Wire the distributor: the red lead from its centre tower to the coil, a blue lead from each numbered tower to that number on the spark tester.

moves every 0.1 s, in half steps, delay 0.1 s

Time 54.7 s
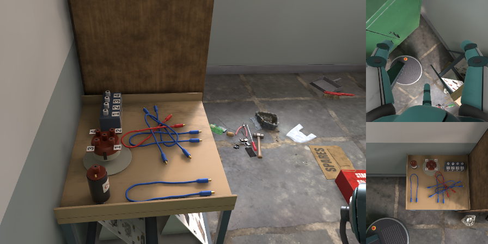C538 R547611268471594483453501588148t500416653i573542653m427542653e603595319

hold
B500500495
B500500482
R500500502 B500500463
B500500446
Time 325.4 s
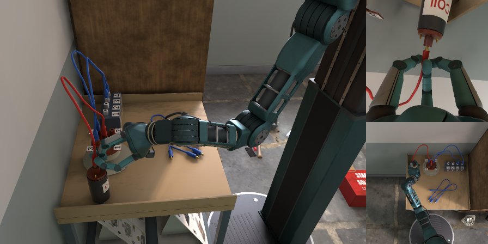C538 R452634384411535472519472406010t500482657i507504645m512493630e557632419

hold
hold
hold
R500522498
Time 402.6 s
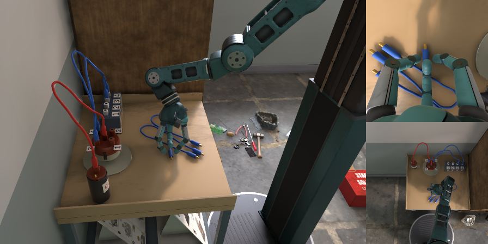C538 R498670434495594465406508535024t500476653i520512652m512493630e543587452

hold
hold
R502502500t500500499
Rt500501500i491495500
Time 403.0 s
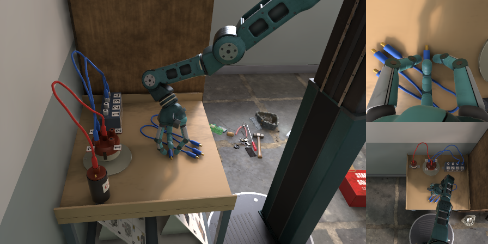C538 R499670433498593464406511532023t500478652i520512652m512493630e538583452

Rt500498500i480488489
Rt500516500i479488488
Rt500512503i480488486
R498502500500500500500t500510503i483490487
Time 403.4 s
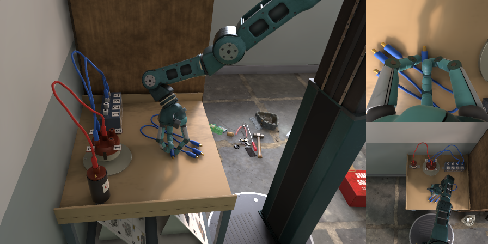C538 R499670433499593464406511532011t500479652i506503646m512493630e538583452

Ri482489484
Rt500511497i483490485
Rt500513496i487492488
Rt500514495i490493491
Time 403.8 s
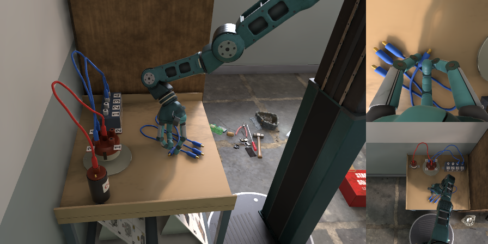C538 R499669434499593464406512532009t500478659i501501643m512493629e537581452

Rt500515496i491494493
Rt500510497i487492488
R501512496
hold
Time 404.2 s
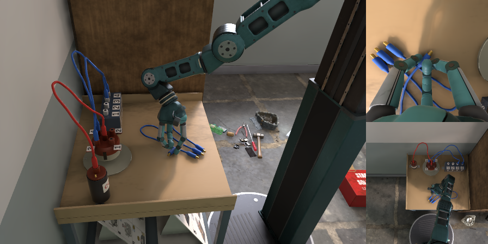C538 R499669434500593464406512532008t500479659i501500642m513493628e536581452

hold
hold
hold
Rt500505499i488493491
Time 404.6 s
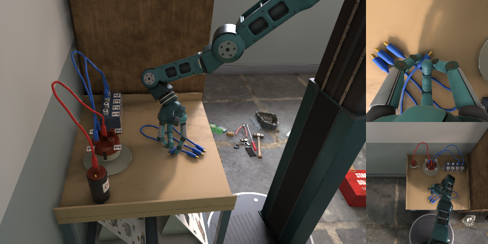C538 R499669434500593463406512532008t500479658i500500642m513492627e537582452

Rt500482499i513507509
Ri519511510
Ri519511509
Rt500488501
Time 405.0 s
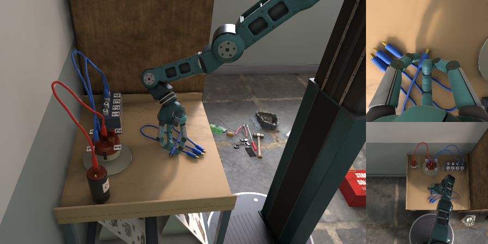C538 R499670434499593464406512532018t500471657i508504648m512493629e537582452

Rt500490500i506503502
Rt500489499
Rt500490498
Rt500491498
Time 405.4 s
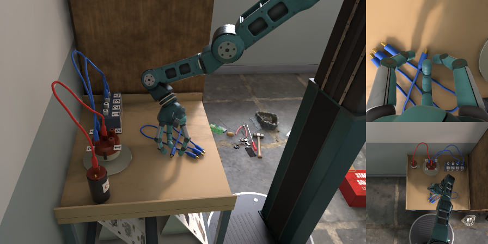C538 R499670434499593464406512532034t500460656i520511652m512493630e537582452

Rt500492498
R500500502
R500500502
hold
